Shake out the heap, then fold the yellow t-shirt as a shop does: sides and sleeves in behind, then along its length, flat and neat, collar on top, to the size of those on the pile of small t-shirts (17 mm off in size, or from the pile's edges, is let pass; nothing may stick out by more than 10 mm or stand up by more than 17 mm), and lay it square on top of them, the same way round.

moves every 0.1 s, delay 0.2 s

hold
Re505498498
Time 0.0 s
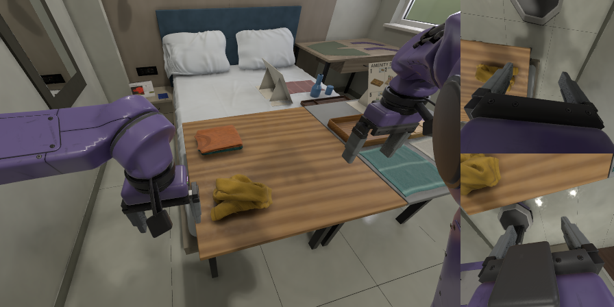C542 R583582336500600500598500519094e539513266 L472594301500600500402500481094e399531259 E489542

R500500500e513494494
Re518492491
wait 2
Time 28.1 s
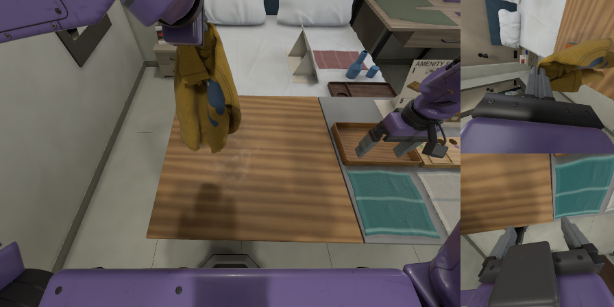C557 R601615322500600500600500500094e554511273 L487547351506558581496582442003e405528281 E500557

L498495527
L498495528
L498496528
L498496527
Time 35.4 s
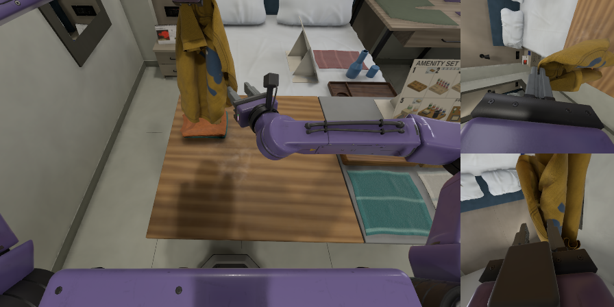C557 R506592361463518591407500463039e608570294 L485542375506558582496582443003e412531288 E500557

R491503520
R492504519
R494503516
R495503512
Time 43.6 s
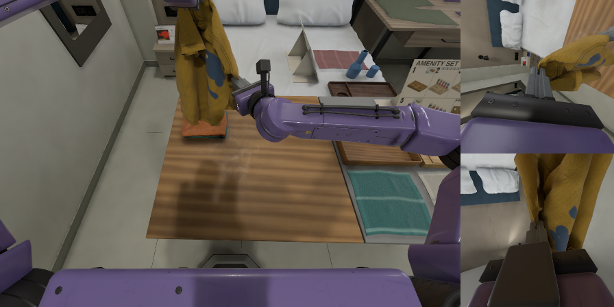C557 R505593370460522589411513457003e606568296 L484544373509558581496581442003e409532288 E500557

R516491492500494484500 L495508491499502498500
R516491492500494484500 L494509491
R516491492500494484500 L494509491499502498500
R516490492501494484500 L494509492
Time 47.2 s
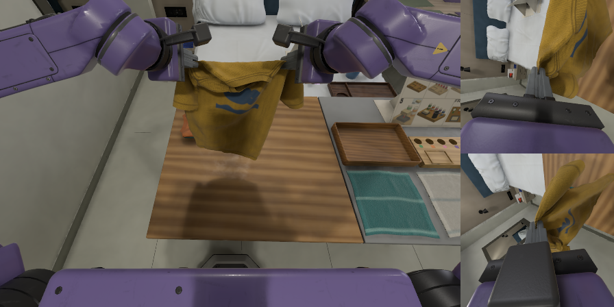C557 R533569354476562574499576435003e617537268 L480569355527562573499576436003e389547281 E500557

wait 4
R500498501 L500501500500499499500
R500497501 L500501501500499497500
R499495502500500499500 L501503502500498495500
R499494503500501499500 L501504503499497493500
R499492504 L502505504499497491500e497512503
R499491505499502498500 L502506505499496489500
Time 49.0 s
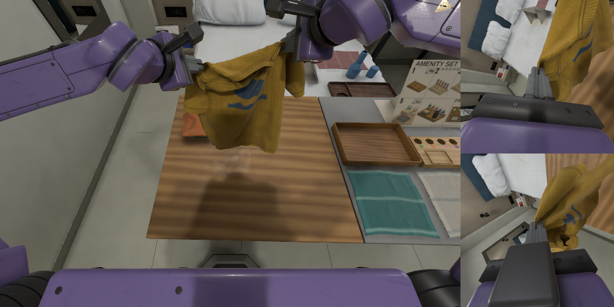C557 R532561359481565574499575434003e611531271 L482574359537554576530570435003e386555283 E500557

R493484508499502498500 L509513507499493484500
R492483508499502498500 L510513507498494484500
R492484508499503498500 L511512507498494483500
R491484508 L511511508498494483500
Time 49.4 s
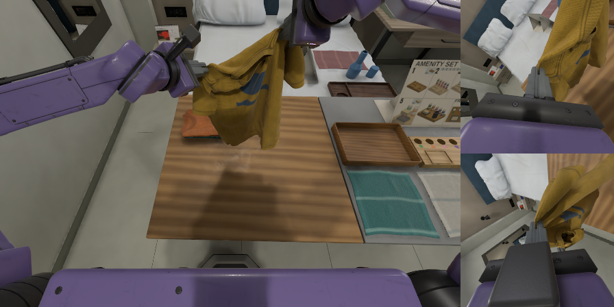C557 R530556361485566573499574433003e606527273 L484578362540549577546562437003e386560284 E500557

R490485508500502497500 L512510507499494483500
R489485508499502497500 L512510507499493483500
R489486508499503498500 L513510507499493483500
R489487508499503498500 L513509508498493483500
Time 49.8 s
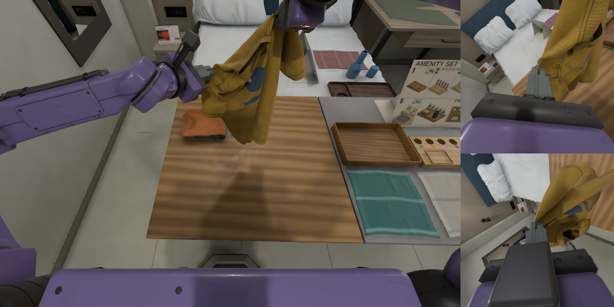C557 R527550364489567573499573432003e600524274 L488582364544543579561551439003e387565287 E500557

R489488508499502498500 L513508508498494484500
R488488508499502498500 L513507508498494484500
R488489508499502498500 L513507507499494484500
R488490508499503498500 L514506507499494483500
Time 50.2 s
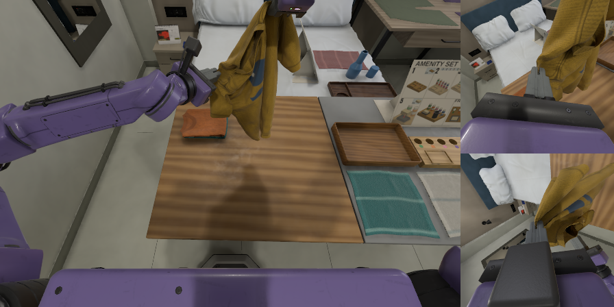C557 R524546367493569572499573431003e594521276 L492585367545536582574537443003e390570290 E500557

R489491508499503497500 L513505507499493483500
R489492508 L512504507498494483500e511522508
R490493507499502498500 L511503507498494485500
R491494506 L510502506499495486500
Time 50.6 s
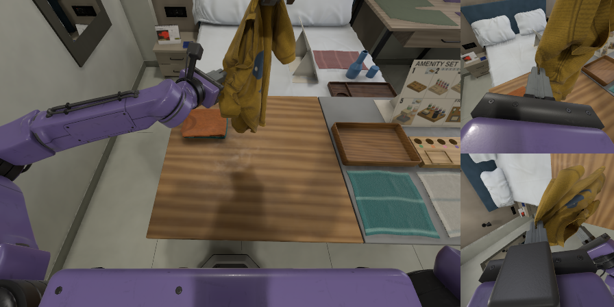C557 R520543370497570572499572430003e586519278 L496587369545529584583522448003e393576293 E500557

R493495505500501498500 L509501505499495488500
R494496504500501499500 L507501504499496490500
R495496503500501499500 L506501503499497492500
R497497502499501499500 L505501502499498494540
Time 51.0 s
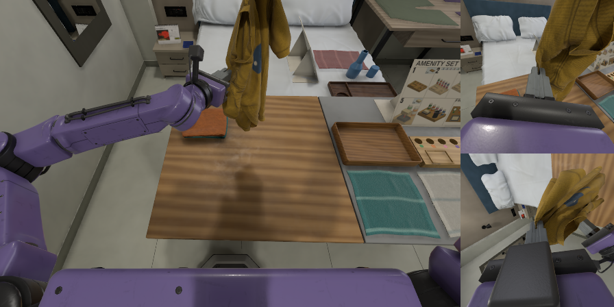C557 R517541372499570571499571430003e581518280 L500588371544523587588507453003e397581295 E500557

R498498502 L503500501500498497540
R499499501 L501500501500499498536
hold
hold
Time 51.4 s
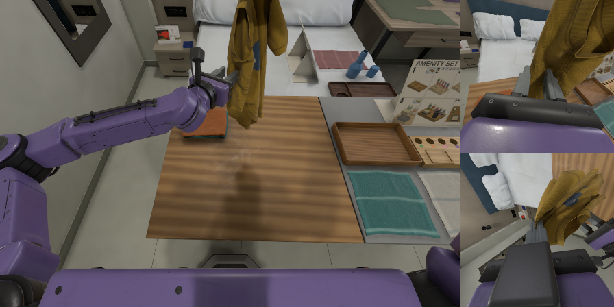C557 R516540373501571571499571429003e578517281 L501588372543521588590500456043e399583296 E500557

hold
L500500499
L498499495
L495498489
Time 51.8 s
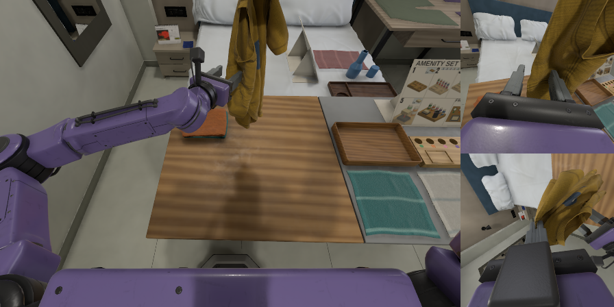C557 R515540373501571570499570429003e577517281 L501588372543521588590500456050e399584296 E500557

L491496482
L489494476
L487493473
L486493472
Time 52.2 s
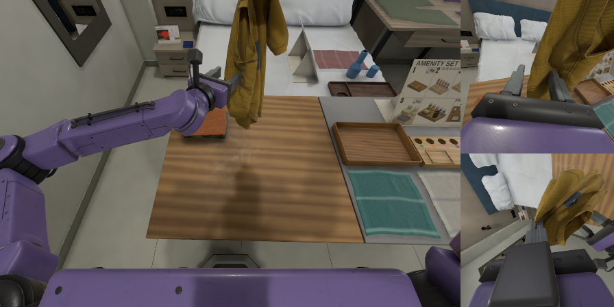C557 R515540373501571570499570429003e577517281 L500587370543521588590500456050e397583295 E500557

L486493472
L487493473
L489494476
L491495480
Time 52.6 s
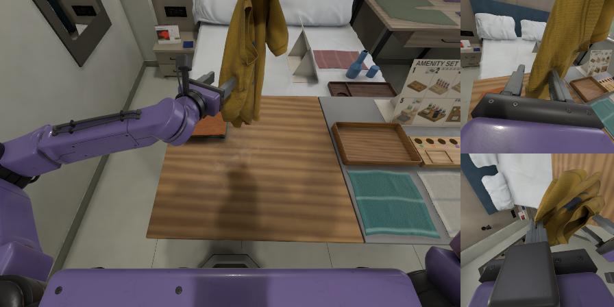C557 R515540373501571570499570429003e578517281 L496585361543520588590500456050e391582291 E500557

L494497487
hold
hold
hold
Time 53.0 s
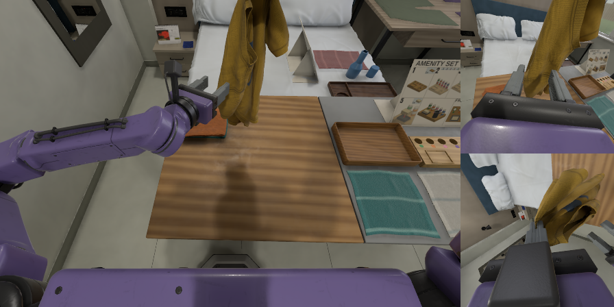C557 R515540373501571570499570429003e578517281 L493584354543520588590500456050e387580287 E500557

hold
hold
hold
hold
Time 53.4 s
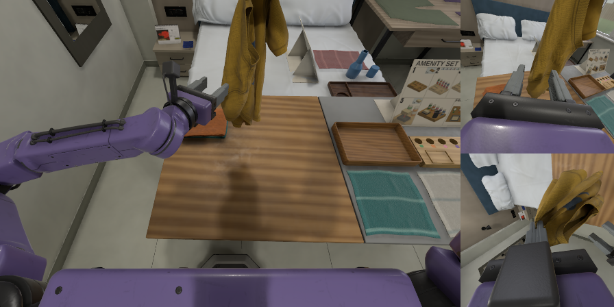C557 R515540373501571570499570429003e577517281 L492584354543521588590500456050e387580287 E500557

hold
hold
hold
hold
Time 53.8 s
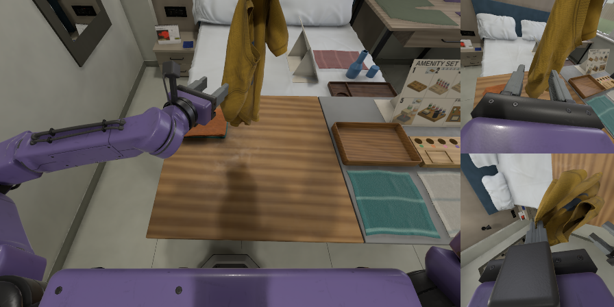C557 R515540373501571570499570429003e577517281 L492584354543521588590500456050e387580287 E500557

hold
hold
hold
hold
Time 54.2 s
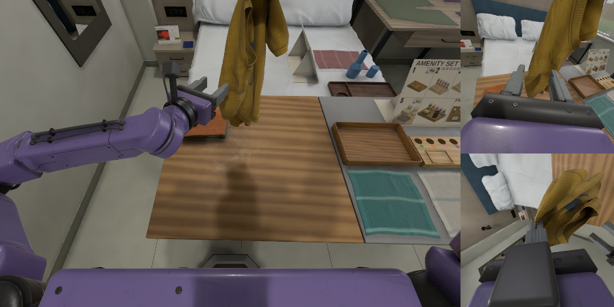C557 R515540373501571570499570429003e577517281 L492584354543521588590500456050e387580287 E500557

hold
hold
hold
hold
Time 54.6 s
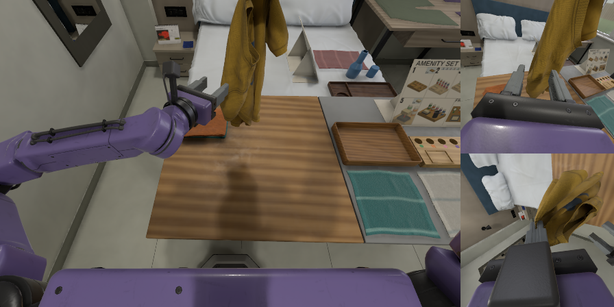C557 R515540373501571570499570429003e577517281 L492584354543521588590500456050e387580287 E500557

hold
hold
hold
hold
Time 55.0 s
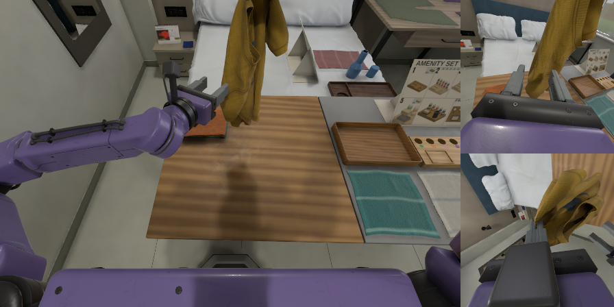C557 R515540373501571570499570429003e577517281 L492584354543521588590500456050e387580287 E500557

hold
hold
hold
hold
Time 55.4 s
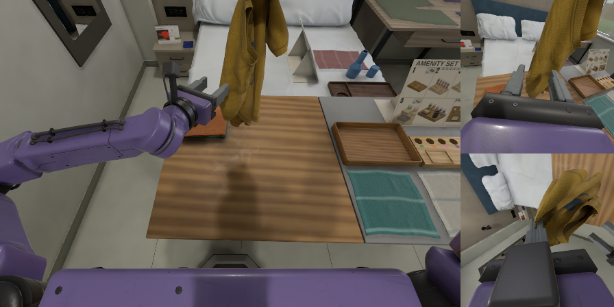C557 R515540373501571570499570429003e577517281 L492584354543521588590500456050e387580287 E500557

hold
R501500499500502500500 L501500499
R501500499500503501500 L501500498500499500500
R502499499500506501500 L502500497500497500500
R502499499500508501500 L503499496500496500500
R503499498500510502500 L505499495500495500500
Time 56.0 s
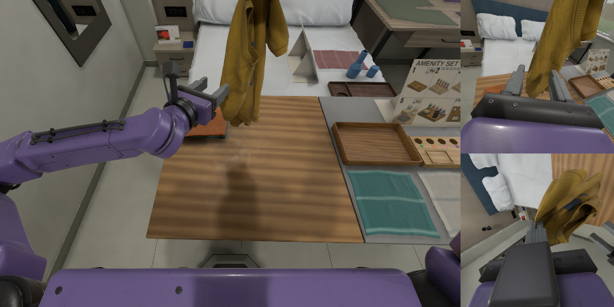C557 R516540373502571570498570429003e577517281 L492584354543521588590500456050e387580287 E500557

R503500498500512502500 L506499494500494500497e513501512
R503500498500514503500 L507499494500494500500
R504500498500516503500 L507499494500493500500
R504500497500516503500 L507499494500493501500
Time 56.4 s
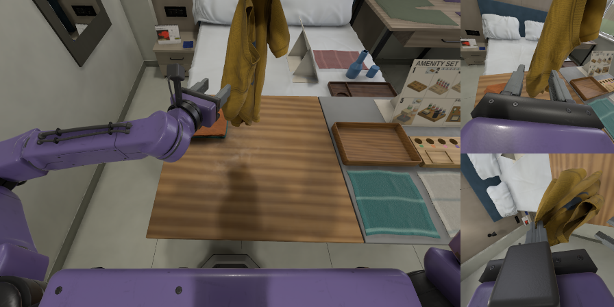C557 R516539372508571570489570430003e575516280 L494583352538521590592500461047e390580290 E500557

R504500497500517503500 L508498494500492501500
R504499497500517503500 L508499495500492500500
R504499497500517503500 L508499495500492500497
R504499497501517503500 L508499496500493500497
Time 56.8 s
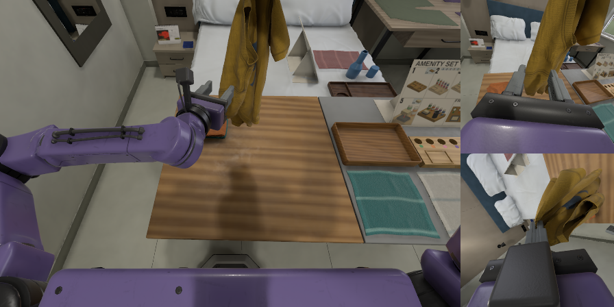C557 R518540372517572568475570433003e570515280 L496583350531521593595500468047e395579294 E500557

R504500496501516503500 L508499496500493500500
R504500496500516503500 L507499497500492500500
R504500496500516503500 L508499497500492500500
R504499497500517503500 L508499498500492500500
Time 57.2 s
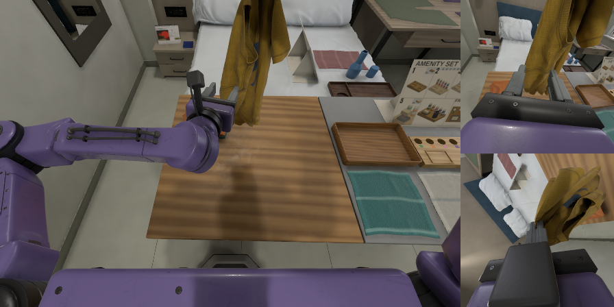C557 R519540371527572564460569439003e565515279 L498583349523521595597500476047e402576299 E500557

R504500497500517503500 L508499498500493500500
R503500497500517503500 L508499498500493500500
R503500496500517503500 L507499497500493500500
R503500496500517503500 L507498498500492500500
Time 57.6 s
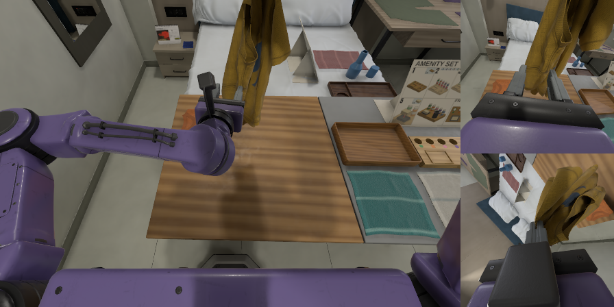C557 R520540370536573558448567447003e559515280 L501583348515521597599500484044e409573303 E500557

R503500496500516503500 L508499497500492500497
R504500496500516503500 L508499498500493500500
R504499496501515503500 L508499498500493500500
R503500496501513503500 L507499499500494500500
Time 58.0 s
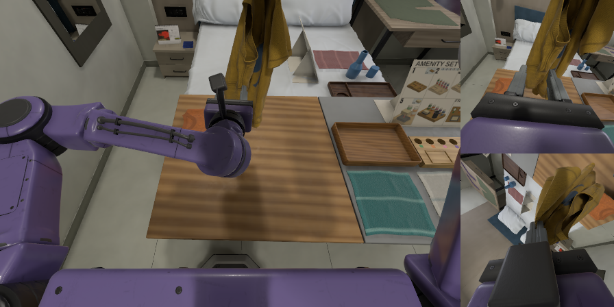C557 R521540369543575550437565458003e553516281 L503583348507521598600500493041e416568306 E500557

R502500497501511502500 L505499499500495500500
R501500498500509502500 L504499499500496500500
R501500498500507501500 L503500499500497500500
hold
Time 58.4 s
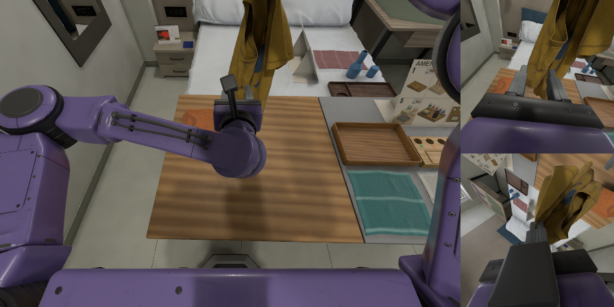C557 R522540368548576544429563469003e549518281 L505582347500520598600500500041e423564307 E500557

hold
hold
hold
hold
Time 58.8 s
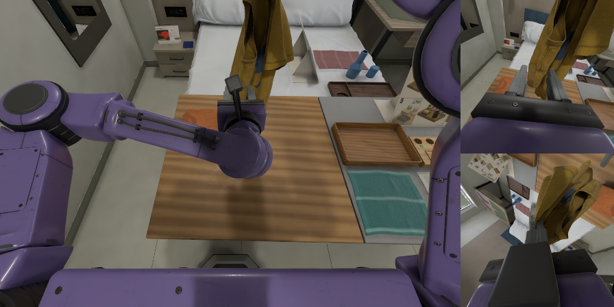C557 R523540367550576541427562473003e547519282 L506582347498520598600500502041e425563307 E500557

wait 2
R500499500
L501500501
L502500504500499500500
L505501508501498500504
L507502514501497500500
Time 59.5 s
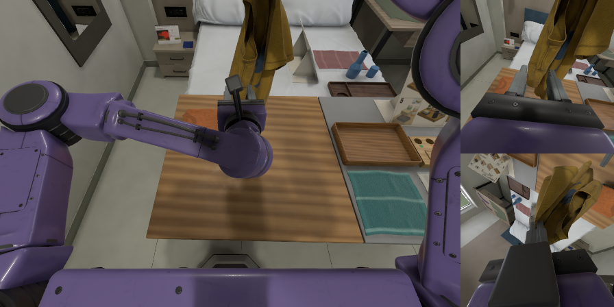C557 R523540367550576541427562473003e547519282 L506582347498520598600500502041e425563307 E500557

L508503518502497500503
L508504521502496500500
L506504521502496500500e511510503
L505504522
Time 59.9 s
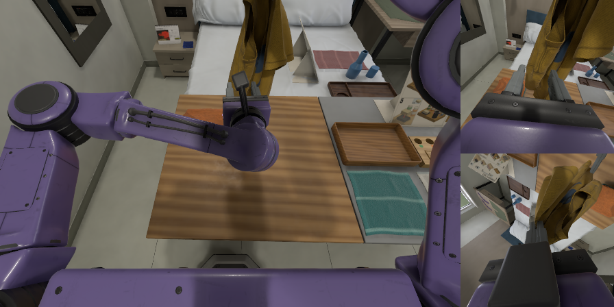C557 R523540367550576541427562473003e547519282 L508583352494519598600500506048e428564308 E500557

L503504522501498500500
L501504522
L500504522501499500503
L498504523
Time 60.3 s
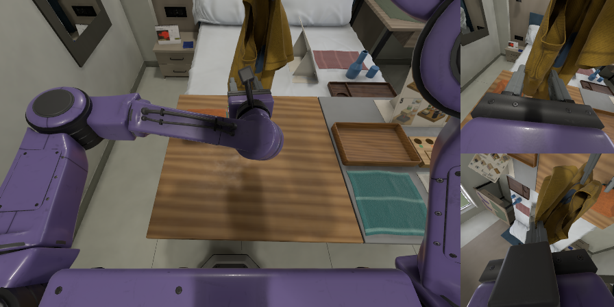C557 R523540367550576541427562473003e547519282 L510585359491518598600500509048e431567309 E500557

L497503522
L497503518
L497502512500501500500
hold
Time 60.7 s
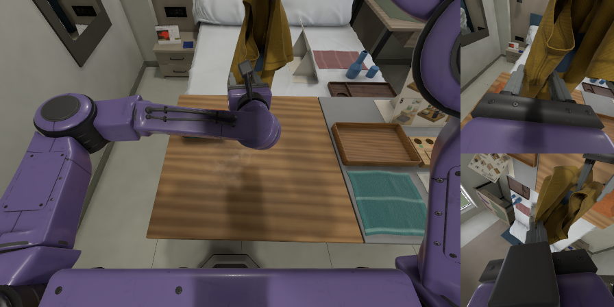C557 R523540367550576541427562473003e547519282 L509586366490517598599500510051e431571309 E500557

hold
hold
L500499500500500500484
hold
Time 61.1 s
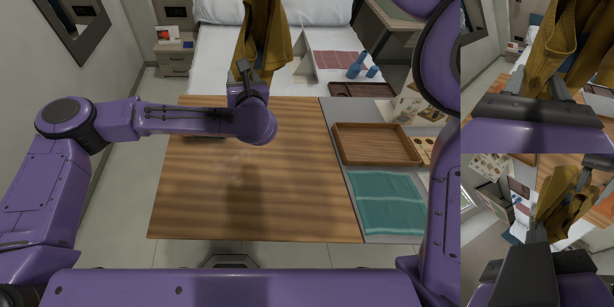C557 R523540367550576541427562473003e547519282 L509586369491517598600500509051e430572309 E500557

hold
hold
L500500500
hold
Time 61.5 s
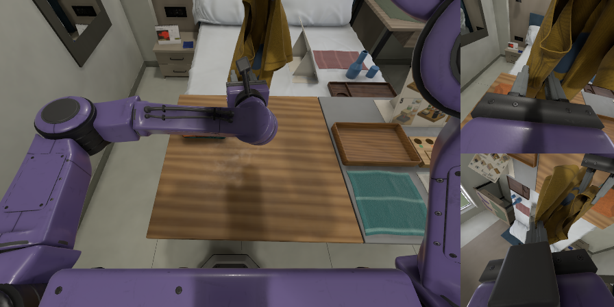C557 R523540367550576541427562473003e547519282 L509586369491517598600500509035e430572309 E500557

hold
hold
hold
hold
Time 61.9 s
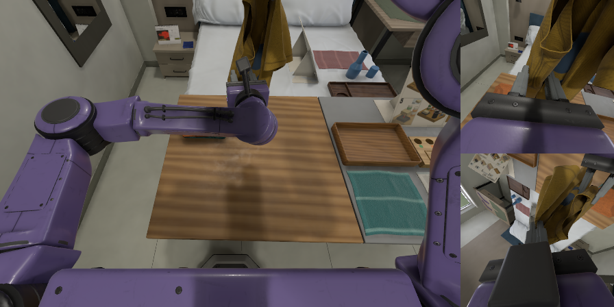C557 R523540367550576541427562473003e547519282 L509586369491517598600500509035e430572309 E500557

hold
hold
hold
hold
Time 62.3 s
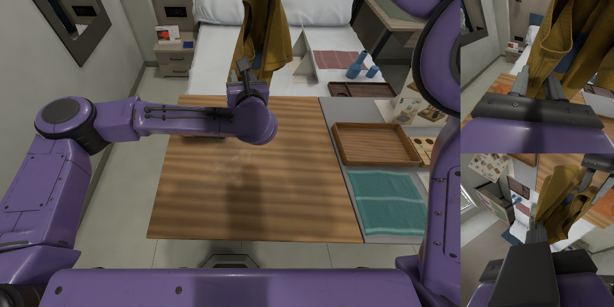C557 R523540367550576541427562473003e547519282 L509586369491517598600500509035e430572309 E500557

hold
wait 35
L500500500500500500490
L500500500500500500490
L500500500500500500490
